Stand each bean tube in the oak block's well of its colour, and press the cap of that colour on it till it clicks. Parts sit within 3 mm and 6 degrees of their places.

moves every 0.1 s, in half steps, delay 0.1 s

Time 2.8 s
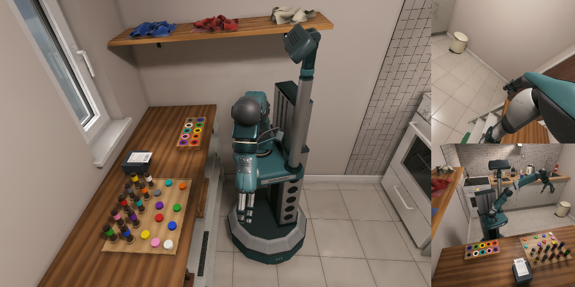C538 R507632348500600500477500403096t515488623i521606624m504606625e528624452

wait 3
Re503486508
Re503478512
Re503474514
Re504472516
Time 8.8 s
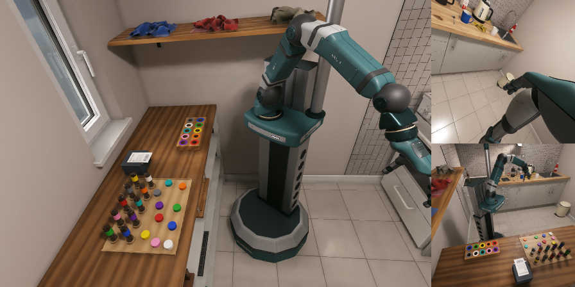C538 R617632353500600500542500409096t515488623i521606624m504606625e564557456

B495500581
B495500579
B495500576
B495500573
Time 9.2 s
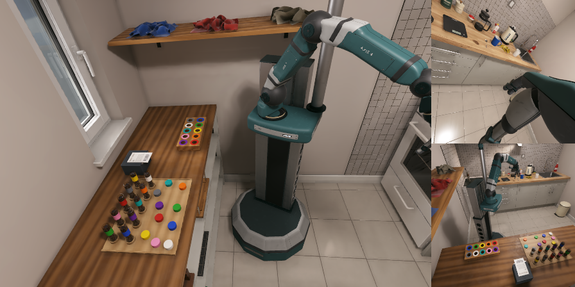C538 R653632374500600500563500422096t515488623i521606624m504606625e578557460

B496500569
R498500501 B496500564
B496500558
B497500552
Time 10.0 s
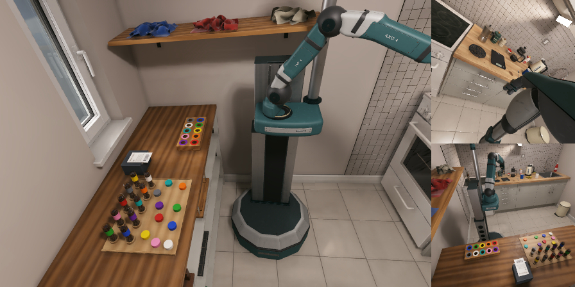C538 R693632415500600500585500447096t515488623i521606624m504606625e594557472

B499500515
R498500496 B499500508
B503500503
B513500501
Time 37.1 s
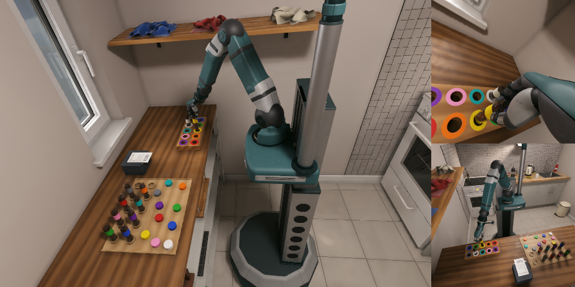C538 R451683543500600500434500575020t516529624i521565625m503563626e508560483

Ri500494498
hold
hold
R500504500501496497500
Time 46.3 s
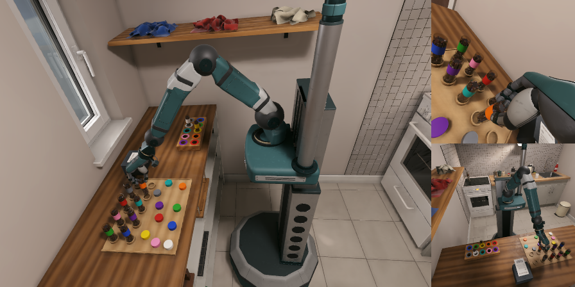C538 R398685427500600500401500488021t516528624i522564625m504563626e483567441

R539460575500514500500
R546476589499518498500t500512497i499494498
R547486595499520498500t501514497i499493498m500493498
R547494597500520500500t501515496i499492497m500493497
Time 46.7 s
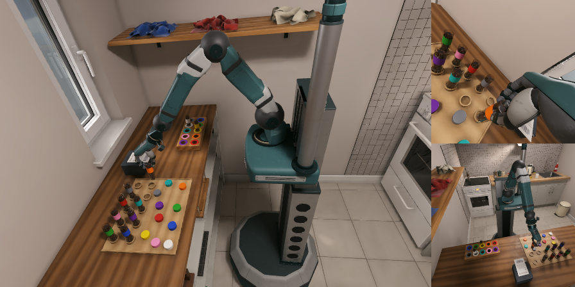C538 R406677443500600500400500499021t516528624i521564625m504563626e493560447

R548496599502522499500t501516495i500491497
R549496601502522499500
R549496601502522499500
R551496600499524498500
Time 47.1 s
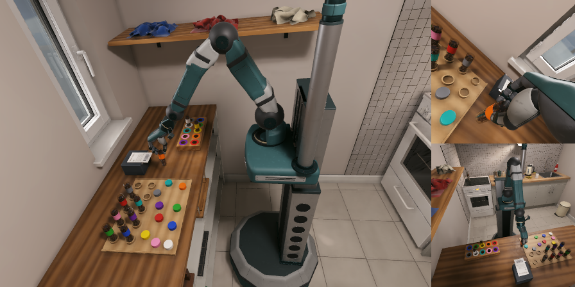C538 R418676466499600500402499518020t516528624i522564625m504563625e502555455

R551496600499526498500
R549496601502526499500
R549496601502524499500
R552496602502526499500
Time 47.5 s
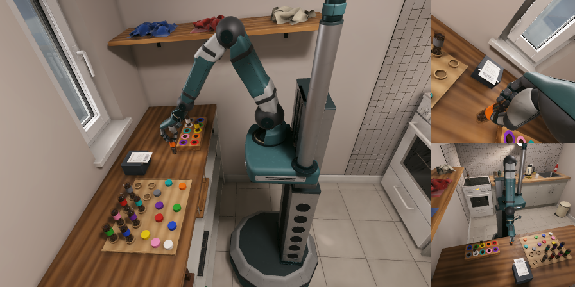C538 R427675484500600499406500534020t516528624i522564625m504563625e506553459

R552496602500526500500
R552498602502526499500
R552500602502526499500
R551502600500526500500
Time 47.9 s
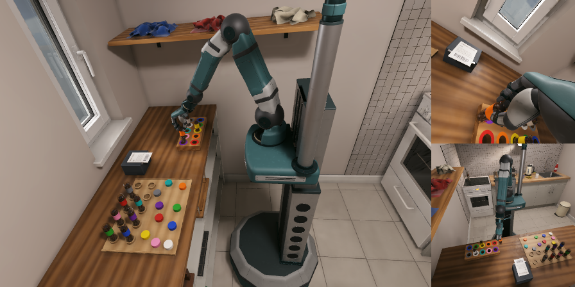C538 R438675505500600500415500552020t516528624i522564625m504563625e510552465

R550508598500526500500
R543520586502522499500
R534528570502516499500
R524532544501510497500
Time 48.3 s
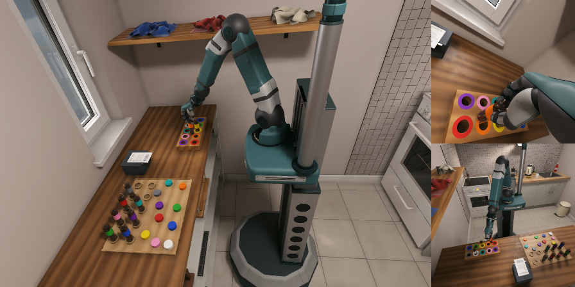C538 R447678524499600500425500566020t516528624i522564625m504563625e511554472

R513528523
R506516510t500513497i499493498
Rt500510498i499495499
R501500502
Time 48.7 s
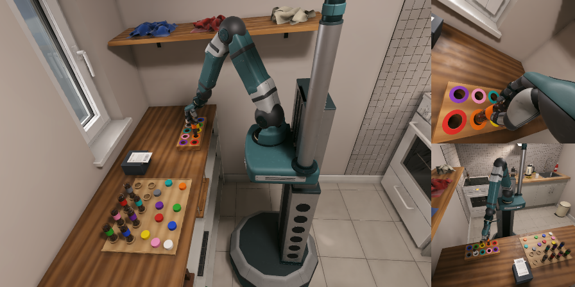C538 R449682528500600500427500568020t516528624i521564625m504563625e509557477

hold
Rt500512497
R500504500502498499500
R499508498506494498500
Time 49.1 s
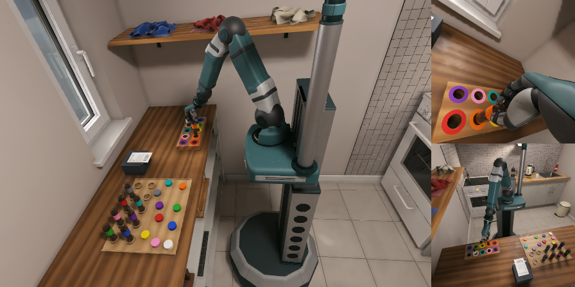C538 R449683528501600501427500568021t516528625i521564625m504563625e509557477

R499512498504494499500t501513497i499494498
R500514500
R500518500
R500522500t500513496i500493498
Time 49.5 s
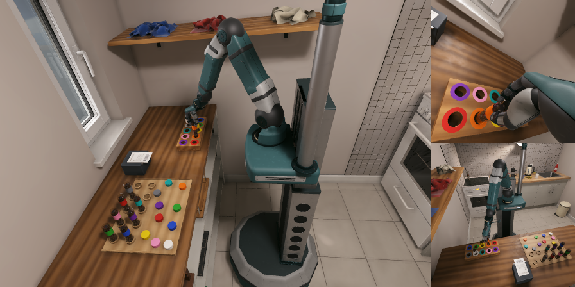C538 R449686528501600502425499566020t516528625i521564625m504563625e507558478

R500526500t500514496
R500528500
R500522500
R500514500
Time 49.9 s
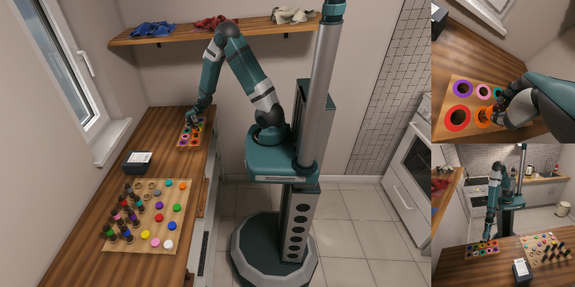C538 R449691528501600502425499566020t516528624i521564625m504563625e504561482

R500506500
hold
hold
Rt500510497i500495498m501495498
Rt500503499i500498499m500498499
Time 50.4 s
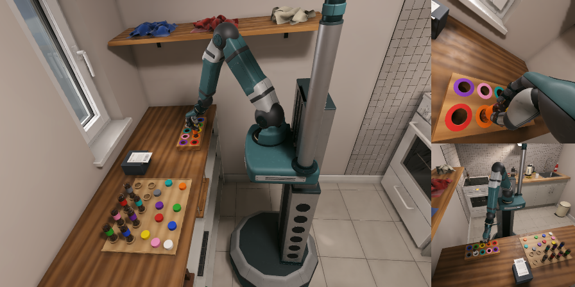C538 R449692528501600502425499566020t516528624i521564625m504563625e503562483

Rt500499500i500501500m500501500
Rt500497500i500503500m500503500
Rt500496500i500505500m500505500
Rt500495500i500507500m500508500
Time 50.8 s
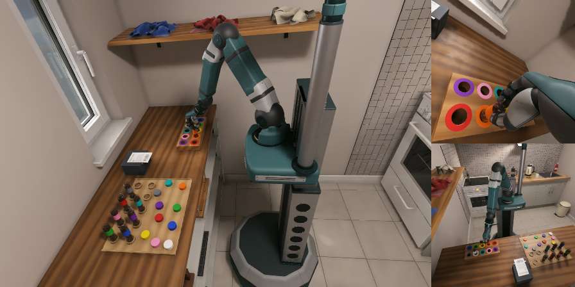C538 R449692528501600502425499566025t516525624i521566625m504565625e503562483

Rt500497500i500504501m500506500
Rm500503500
R500498500t499498500i500502500m500502500
R500482500
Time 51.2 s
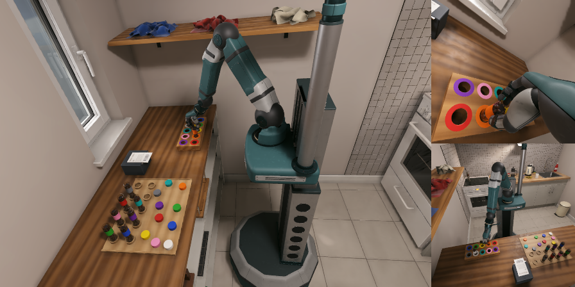C538 R449692528501600502425499566035t516522624i521571626m504572625e503562483

R499464496
R487456479500494500500
R474456461500488500500
R456466438500482500500
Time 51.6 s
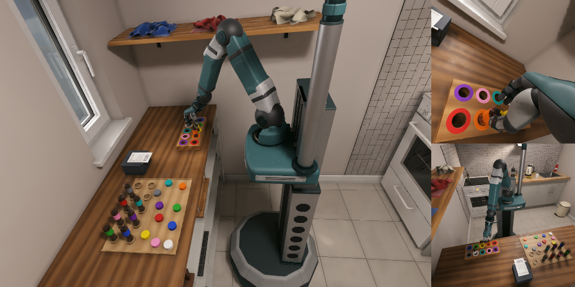C538 R447685525501600502423499564038t515520624i521573625m504573625e506558478

R442478420500478500500
R437488411500476500500
R436494409498474501500
R435496407498476501500
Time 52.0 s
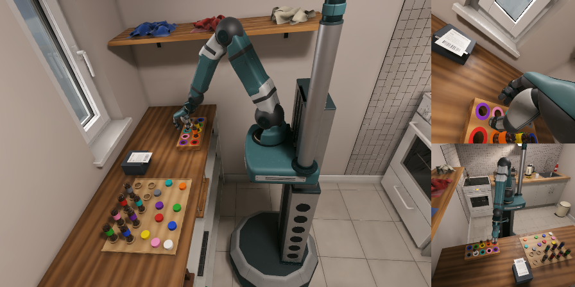C538 R436680509501600503413499550038t515520624i521573625m504573625e506556470

R432496406498476501500
R434496406498476501500
R434498406498476501500
R434498406498478501500
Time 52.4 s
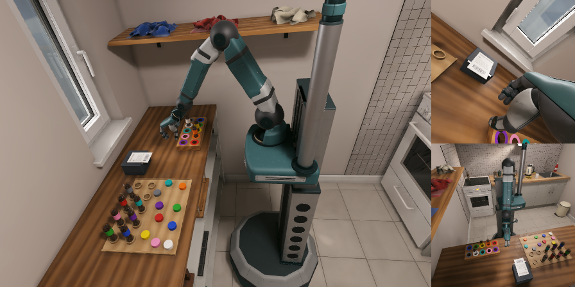C538 R422679489500600502406500533038t515520624i521573625m504573625e501557464

R434496406498478501500
R434496406498480501500
R436498405498480501500
R436498405498480501500
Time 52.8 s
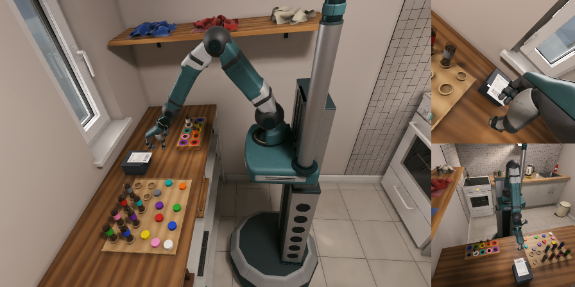C538 R408679470500600501402500517038t515520624i521573625m504573625e495559458

R436496405498482501500
R437496407498482501500
R437498407498484501500
R437500407498484501500
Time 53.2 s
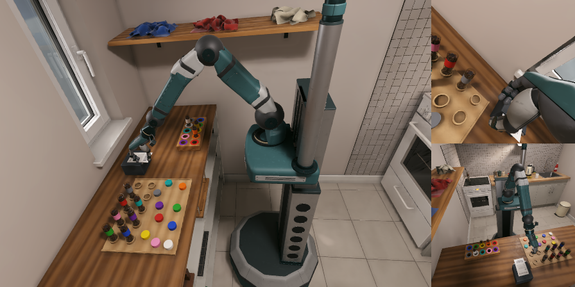C538 R394678450500600500400500503038t515520624i521573625m504573625e487563451

R438504410499484503500
R447510420499486503500
R457516435500490500500
R472522457500494500500
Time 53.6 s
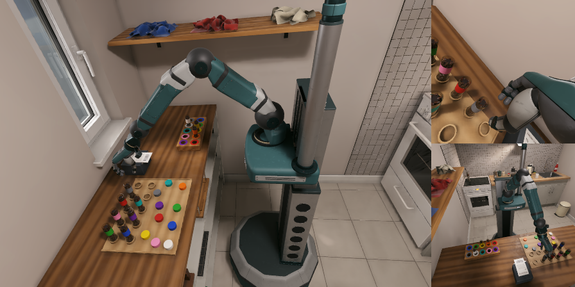C538 R382680432500600500400500492038t515520624i521573625m504573625e479571444

R483524474499496503500
R493514488
hold
R502500499500500500500
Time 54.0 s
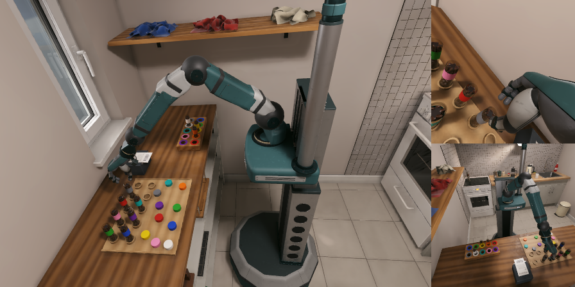C538 R378684427500600500401500489038t515520624i521573625m504573625e475575441

hold
R500502500
R503512501
R506524500
R506534500
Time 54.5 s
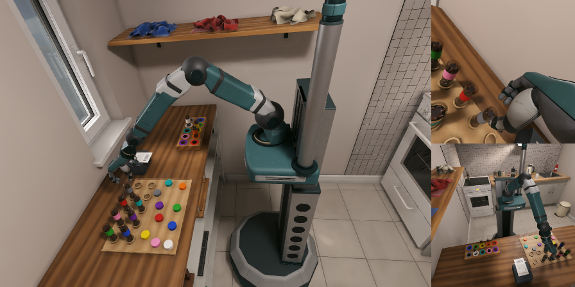C538 R379685427500600500401500489038t515520624i521573625m504573625e475576441

R502536499
R500530500
R500522500
R500512500
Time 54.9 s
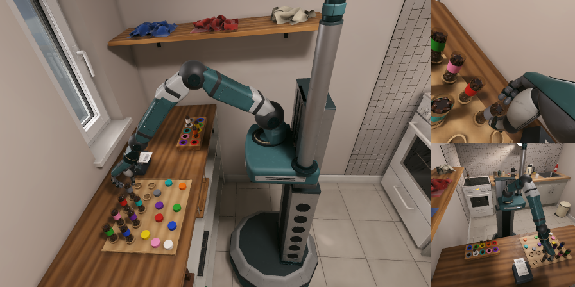C538 R379692427500600500401500489038t515520624i521573625m504573625e472579441

hold
hold
Rt500506500i500496500m500495500
hold
Ri500496500m500495500
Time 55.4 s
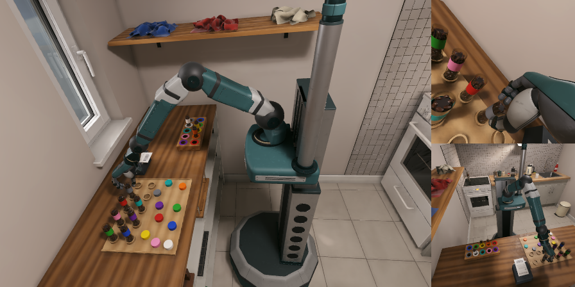C538 R379693427500600500401500489036t515521624i521572625m504572625e471580441

Rt500504500i500496500m500495500
Rt500504500i500496500m500495500
Rt500504500i500496500m500495500
Rt500499500i500496500m500499500
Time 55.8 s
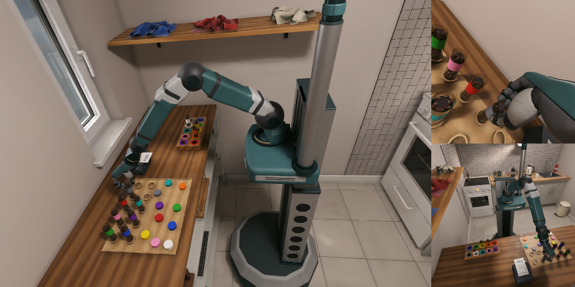C538 R379693427500600500401500489024t515527624i521567625m504565626e471580441

Rt500504499i500499500m500499499
Rt501511497i500496498m500497498
Rt501517495i499493497m501495498
Ri499491497
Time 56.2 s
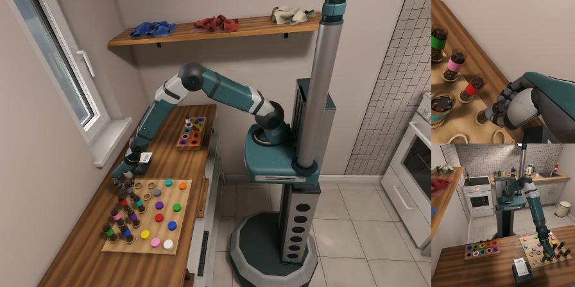C538 R379693427500600500401500489022t515528624i521565625m504564625e471580441

Rm500494498
Rm500494498
hold
hold
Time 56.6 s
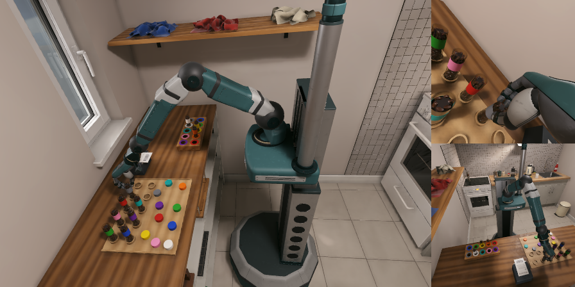C538 R379693427500600500401500489020t515529624i521565625m504564625e471580441

R500480500
R501458502
R503432503
R504414509500502500500
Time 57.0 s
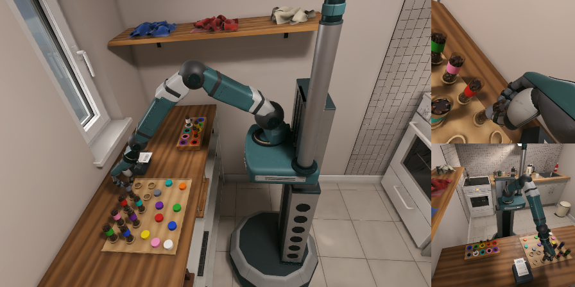C538 R379689427500600500401500489020t515529624i521565625m504564625e473578441

R513414532500506500500
R523426558500510500500
R532444580500514500500
R538462595499516498500
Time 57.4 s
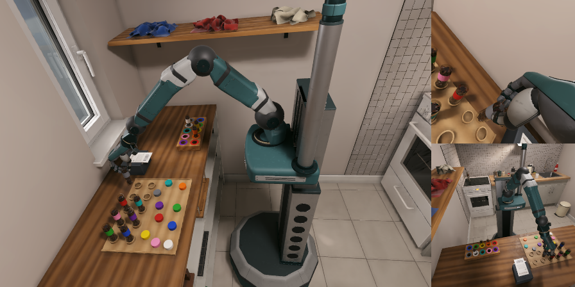C538 R382671434499600500400499494020t515529624i521565625m504564625e483568444

R540476600501518497500
R540486605500520500500
R540490607500520500500
R543490608500520500500
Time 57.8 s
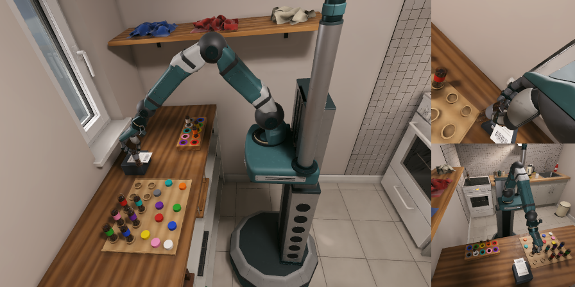C538 R391665454499600499400499508020t515529624i521565625m504564625e491561452

R543490608500522500500
R541492608499522498500
R541492608501522497500
R542492610502522499500
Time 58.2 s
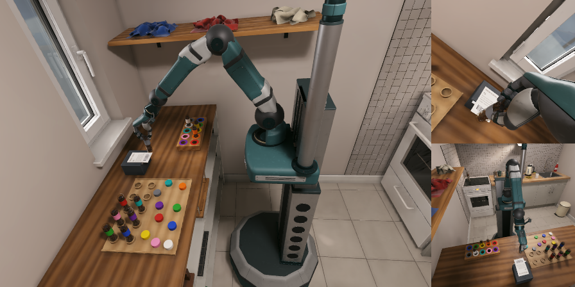C538 R401663480500600499403500526020t515529624i521565625m504564625e498557460

R544490610502522499500
R543490608500522500500
R543490608500522500500
R543490608500522500500
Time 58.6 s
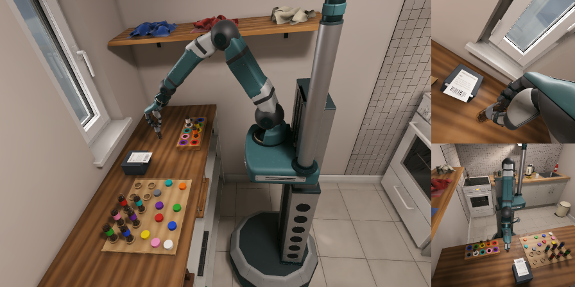C538 R410661503499600499409500542020t515529624i521565625m504564625e503556466

R544490610500522500500
R546492609502522499500
R543490608502522499500
R543490608500522500500
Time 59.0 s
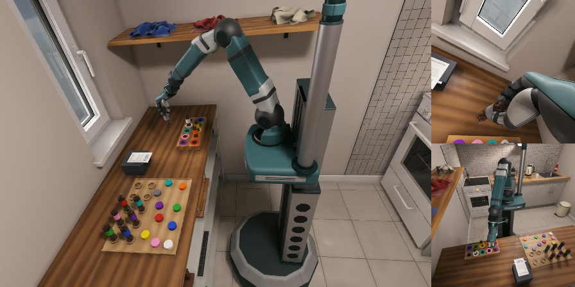C538 R419659526499600500418500557020t515529624i521565625m504564625e505557473

R545490607500520500500
R545492607502520499500
R545494607502520499500
R544498605502518499500
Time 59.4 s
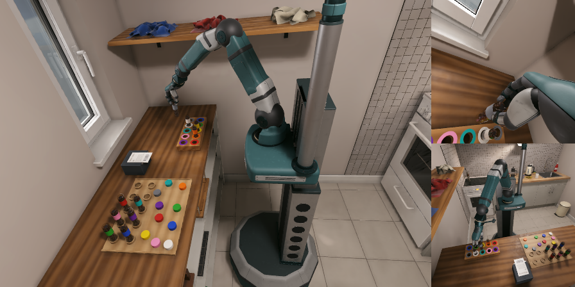C538 R426657546500600499427500568020t515529624i521565625m504564625e506559479

R543512601500518500500
R539530592500516500500
R530554570502512499500
R520574544503506501500
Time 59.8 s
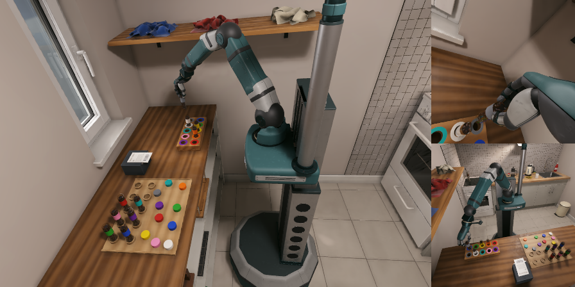C538 R435660567500600499436501577020t515529624i521565625m504564625e505564489

R511580522
R505578507500502500500
R503562501
R500542500
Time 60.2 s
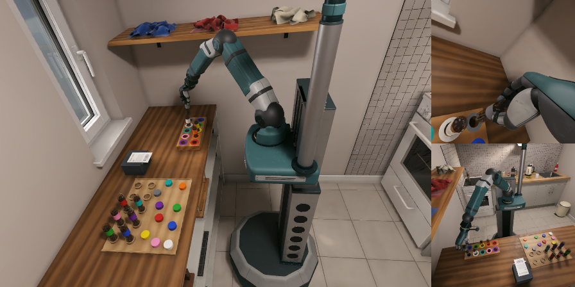C538 R437677573500600500439500579020t515529624i521565625m504564625e502572497

R500520500
hold
hold
R503504497504496500500
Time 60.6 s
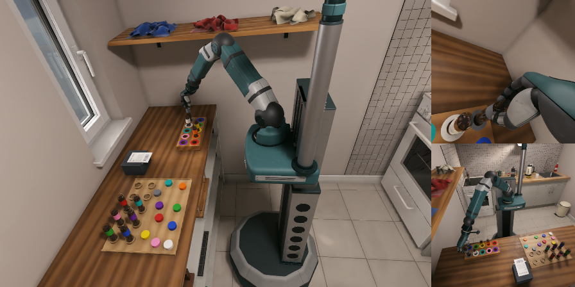C538 R437683573500600500439500579020t515529624i521565625m504564625e500575499

R505508496506494500500
R503510497t500514496i500491498
R502512499
R500518500
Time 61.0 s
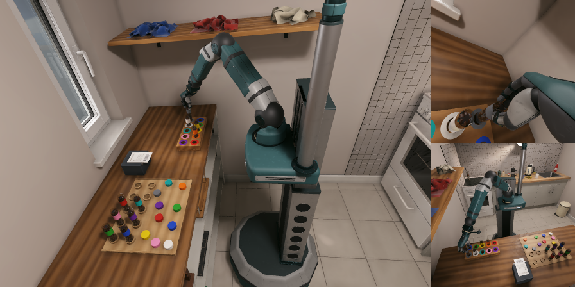C538 R438684573500600503437498578020t515529624i521565625m504564625e500575499

R500522500
R500526500
R500528500
R500522500
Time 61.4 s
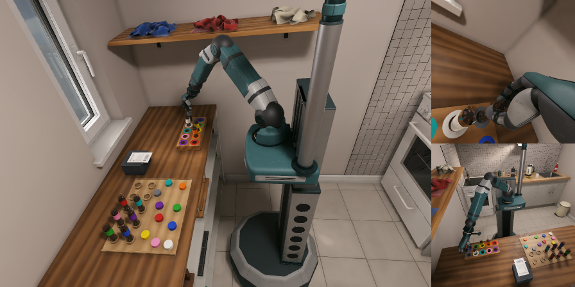C538 R438689573500600502437498578020t515529624i521565625m504564625e499577500

R500512500
R500506500
hold
hold
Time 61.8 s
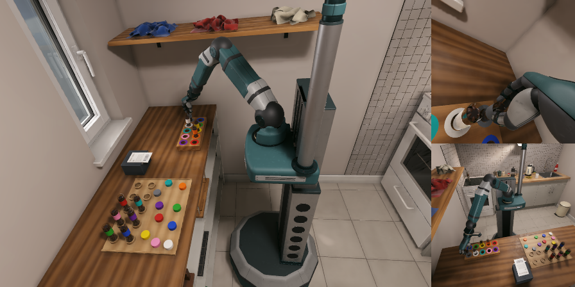C538 R438692573500600502437498578020t515529624i521565625m504564625e498579502

hold
Rt500507499i500496499m500497499
Rt501500500i500499500m500499500
Rt500498500i500502500m500502500
Rt500497500i500504500m500505500
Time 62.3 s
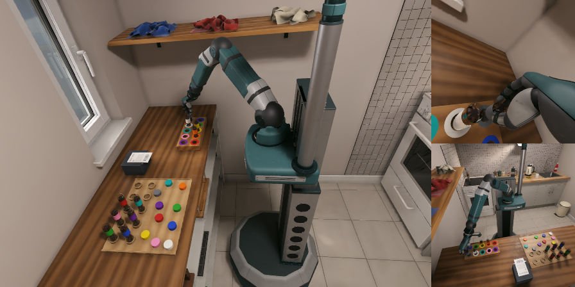C538 R438692573500600502437498578022t515528624i522565625m504565625e498579502

Rt500496500i500506500m500507500
Rt500496500
Ri500502500m500502500
hold
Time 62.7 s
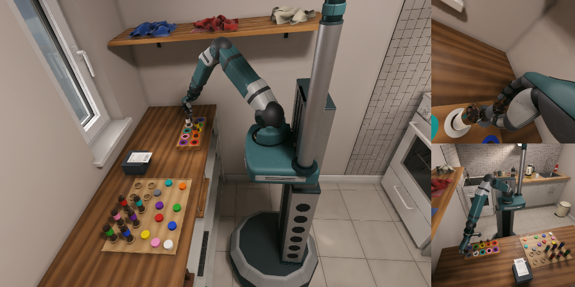C538 R438692573500600502437498578033t515524624i522571625m504572626e498579502

R500490500t500497500i499502500m500502500
R501472497
R498454490500498500500
R493438477500496500500
